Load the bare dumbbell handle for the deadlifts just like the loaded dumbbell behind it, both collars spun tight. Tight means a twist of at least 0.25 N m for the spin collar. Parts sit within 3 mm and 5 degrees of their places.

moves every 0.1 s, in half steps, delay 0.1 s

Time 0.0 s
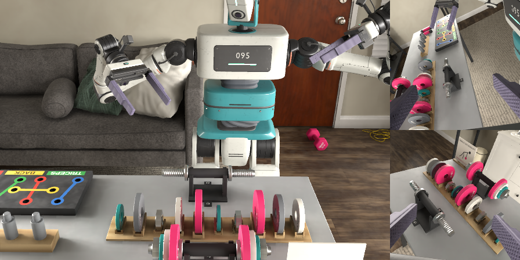C526 R465623538557554438429494430128e413642628 L591593559415552488504529595128e675616607

hold
B505500496
B516500487
B525500480
B525499480
B514500489
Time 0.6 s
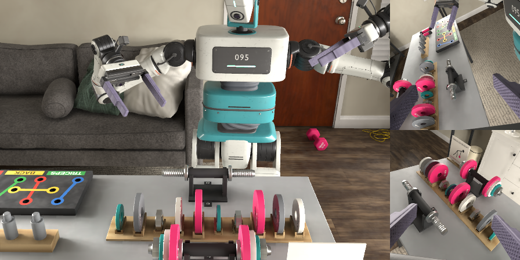C526 R461623534554554436426494433128e412642626 L587593549415552491508529595128e673616596

hold
hold
hold
hold
hold
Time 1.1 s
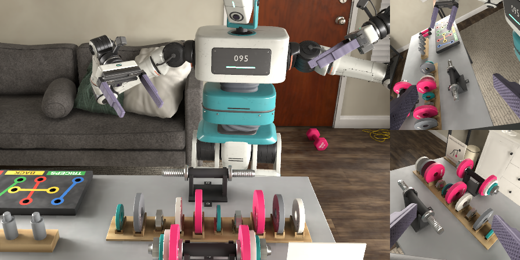C526 R459623533553554435426494433128e411642625 L586593547415552492509529595128e672616590

hold
R506504493501498502500 L496508493501498498500
R513510485500494506500 L489516482500498494500
R521516473500488513500 L477530466499496489500
R530522461503484520500 L469544451498494485500
R534528454503482524500e486450448 L461558441497492480500
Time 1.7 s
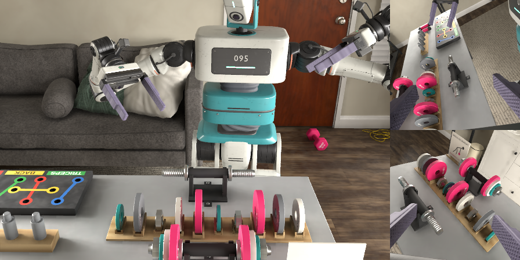C526 R462625530554557438430490430128e409637623 L584597543417555491509529595128e671617586

R535530452501482523500e506480424 L459564434499490477500
R538530449501482523500 L456564429497490476500
R538530449503480524500 L456564429497490476500
R540528449503480526500 L456566431497488476500
R540530449501480525500 L458566429497488476500
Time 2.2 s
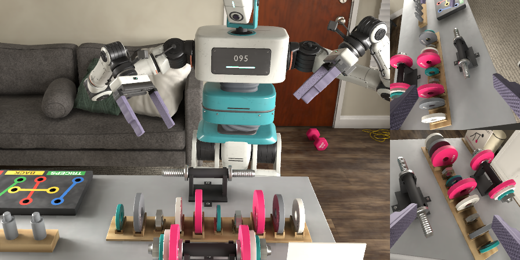C526 R472633516549571449447478418128e411631603 L572614525432571484508529595128e660618569

R538530449501480523500 L458564429496488478500
R536528448501480523500 L458564429498490479500
R536528450501480525500 L458564431499490477500
R536530450503482526500 L458564431497488476500
R536528450503482524500 L458564429497488476500
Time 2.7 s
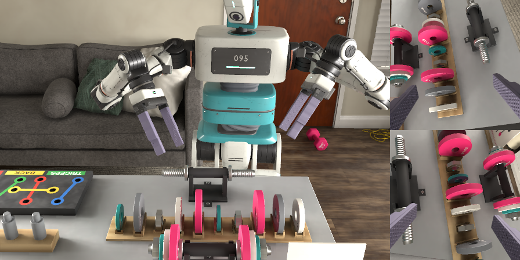C526 R483641502540583460470470409128e424630581 L560631506451584477505529596128e644619555

R536528448501480523500 L460562430496490478500
R533526451501482523500 L462556437496490480500
R530522457500484521500 L468548447497492482500
R522516469500488515500 L478536462498494487500
R514510481500494508500 L486522477498496493500
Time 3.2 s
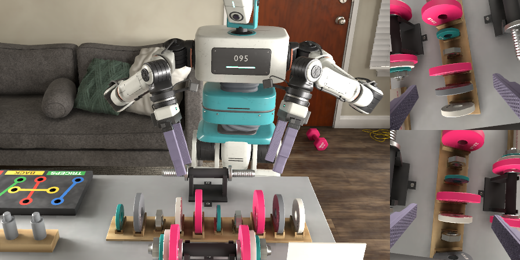C526 R492648489527591468494469405128e438624565 L550647489472592472503530595128e626617545

R507504492499498504500 L495508490499498498500
L499502496
R500500500
R500500500500500500500
R500502500 L500502500
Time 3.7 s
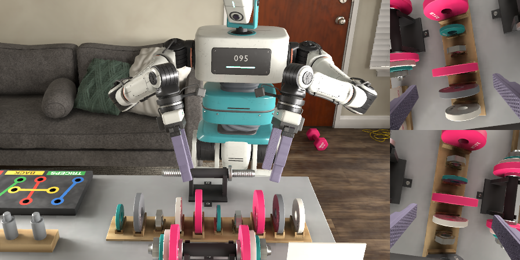C526 R494650486524592469498468405128e442623563 L548650485475592470502531595128e622617544

R503510497 L497510497
R506522493 L493522494
R510540486 L489542488
R514558479 L484560483
R520574475 L480576475
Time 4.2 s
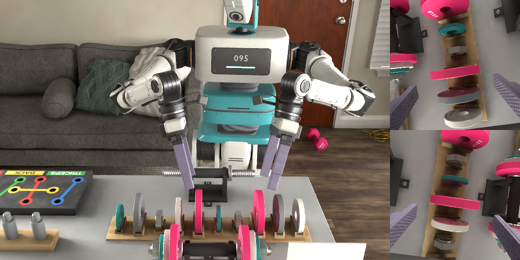C526 R496656484524592469498469405128e443625563 L546657483475592470502531595128e621619544

R521582473 L477582472500498500500
R518576474 L480576475
R514562479e523528499 L482562482
R512542487 L489542486
R507526490 L492528491
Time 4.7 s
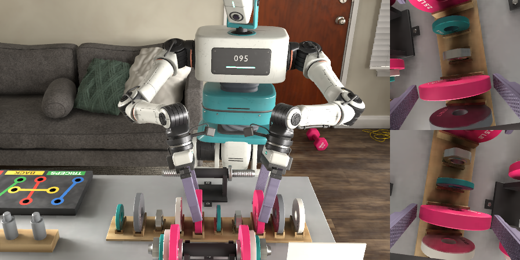C526 R501676478524592469498469405128e449632562 L541676477476592471502531595128e615627544

R504512495
hold
L500498500
R498500501500500500474 L500500500500500500474
hold
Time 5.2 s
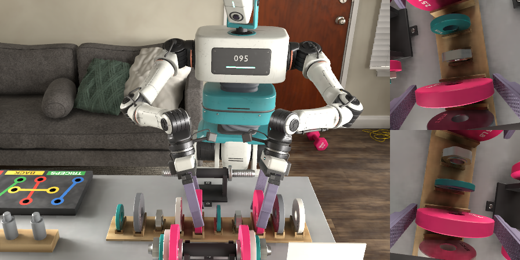C526 R501678477524592469498469405128e450633562 L541678476476592470502531595128e614628544

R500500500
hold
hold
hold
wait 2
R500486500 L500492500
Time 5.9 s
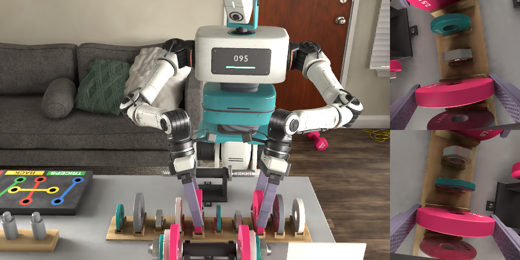C526 R501678477524592469498469405114e450633562 L541679476476592470502531595114e614628544

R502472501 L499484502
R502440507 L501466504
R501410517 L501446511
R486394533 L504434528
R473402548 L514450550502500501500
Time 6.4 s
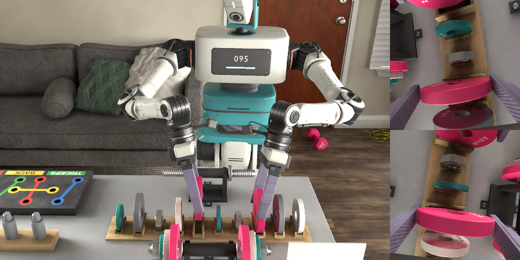C526 R501666480523592469498469405114e449629561 L541671478475592471502531595119e614626543

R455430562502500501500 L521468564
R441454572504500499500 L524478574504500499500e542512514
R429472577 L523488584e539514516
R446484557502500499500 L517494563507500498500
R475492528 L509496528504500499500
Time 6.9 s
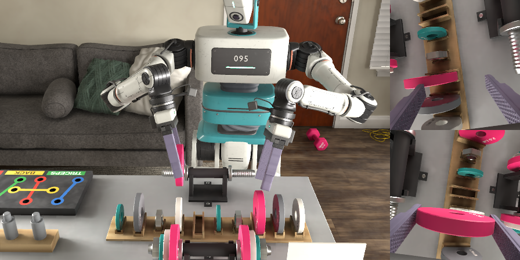C526 R486653497523593471498471404114e434626569 L546663496475593471501530595102e625626546

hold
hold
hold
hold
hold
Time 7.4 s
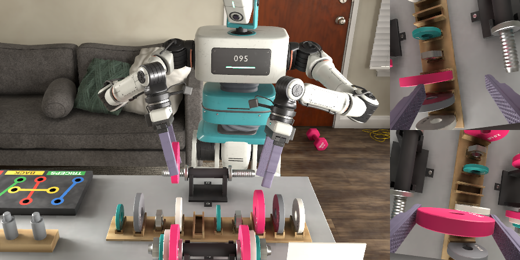C526 R485653499524593472498471404114e431626572 L546662497475593473502528596102e626626547

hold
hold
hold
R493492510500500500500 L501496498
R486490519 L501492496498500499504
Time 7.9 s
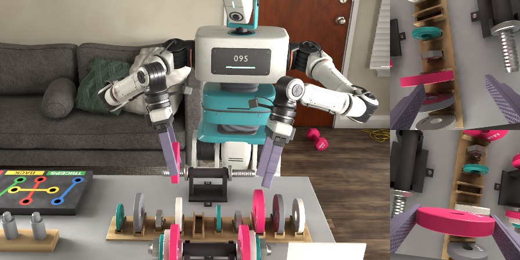C526 R485653499524593472498471404114e431626572 L546663497475593473502528596102e626626547

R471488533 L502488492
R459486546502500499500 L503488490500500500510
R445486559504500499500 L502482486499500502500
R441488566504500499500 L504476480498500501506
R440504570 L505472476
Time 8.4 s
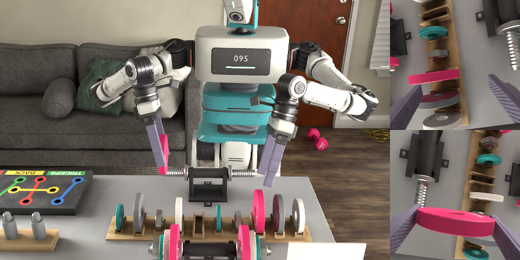C526 R474651510524594474498473404114e423626580 L547659494475593472502529596118e626624546

R448526564504500499500 L505470474498500499506
R470554545 L505472474496500499500
R491572524 L504476478
R505574512502500501500 L505482483
R508560502 L503486488498500499504
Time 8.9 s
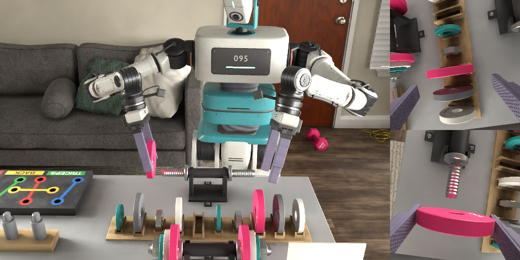C526 R465666522524594476498476403114e413629597 L548652487475592471502531595124e623619544

R506540500 L502490492
R504520501 L502492494
R501504502
hold
L500498500
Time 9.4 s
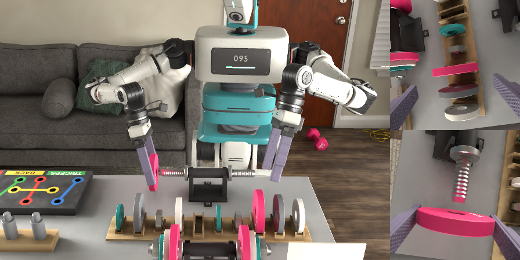C526 R467675522524594476498476403114e413632600 L548650486476592470502531595128e622617544

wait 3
R500490500
L503500503
hold
hold
L500498500
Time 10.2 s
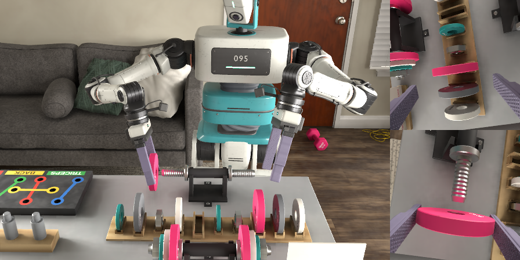C526 R467675522524594476498476403114e413632600 L549650486476592470502531595128e623617544

hold
L498504499
L497514497
L492530491
L487548486499500502500
L483566480
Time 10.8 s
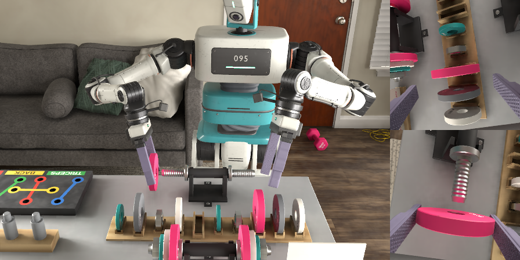C526 R467675522524594476498476403114e413632600 L547655484476592470502531595128e622619544

L478580475
L478580477
L481570480500500500500
L486552483
L493534489
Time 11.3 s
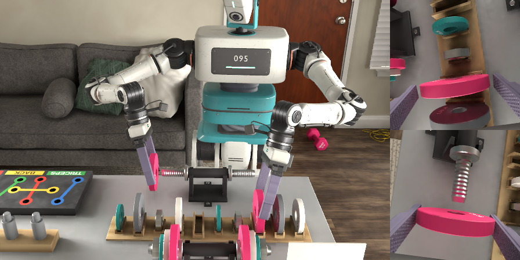C526 R467675522524594476498476403114e413632600 L542675478475592471502531595128e616627544

L495518494
hold
hold
L501498502500500500474
hold
hold
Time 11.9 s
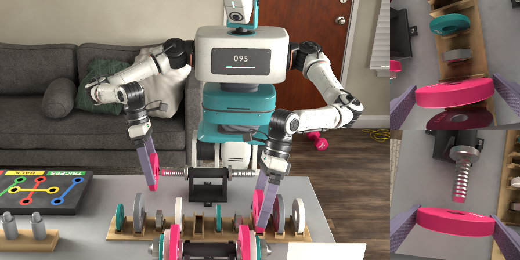C526 R467675522524594476498476403114e413632600 L541678477475592470502531595128e614628544

hold
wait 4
L500488500
L501474502
L503448511
L505424526
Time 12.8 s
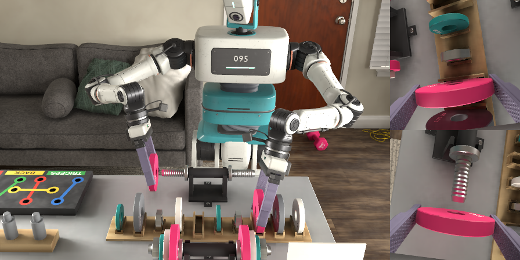C526 R467675522524594476498476403114e413632600 L541678477476593472502530595115e614628544

L513430556499500502500
L522444582504500501500e547500512
R501492502 L529456594e551508517
L530462596504500501500e551500517
L529470598506502502500
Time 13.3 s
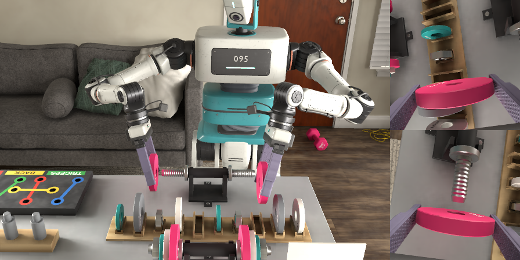C526 R467675522524594477498476403114e413632599 L545663493475593472501529596115e624626546

L528476596506502500500
L523500590504500499500
L514528579504500501500
L503554553504500501500
L495560524504500501500
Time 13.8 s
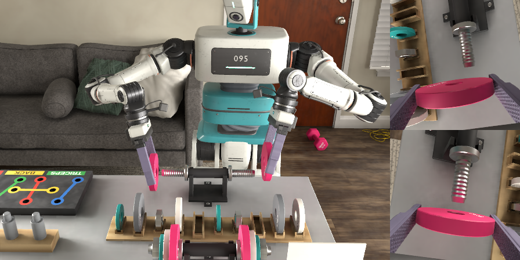C526 R467675522524594476498476403114e413632599 L551663517475594476502526597115e636628552

L493546508
L497524503
L498504501
L499496504500500500500
hold
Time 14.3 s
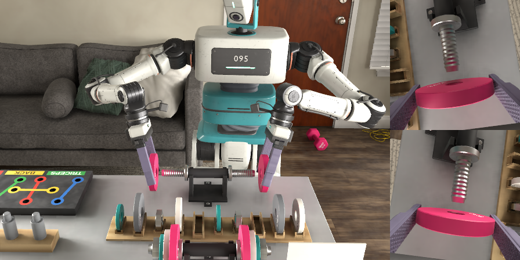C526 R467675522524594476498476403114e413632599 L550675520475594478502524597115e636634554

L501492502
R501492502
R510492501 L491492502498500499500
R520494502 L480494503499500498500
R529494502 L472494502499500498500
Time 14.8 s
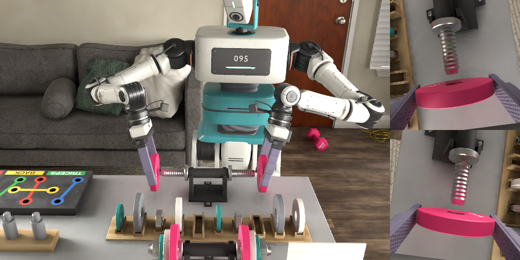C526 R468675522524594476498476403114e413632599 L548675520476594477502524597115e635634554

R533492501 L468492503
R544490500 L457490504
R554490499 L449490504
R558492501 L443492504
R556492500 L443492504
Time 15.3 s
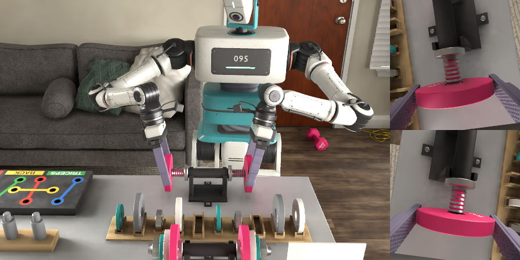C526 R480675521523594476498476403114e418635593 L537675520477595477502524597115e625634549

R546492501 L455492503
R530492503 L470490502
R514492502 L487490502
hold
hold
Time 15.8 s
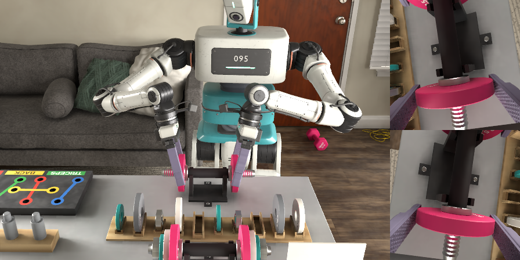C526 R488675521524594476498476403114e422637587 L528675520477595477502524597115e615634546

R502498501500500500514 L499500502500500500513
hold
R503496503
hold
R497502503 L503502503
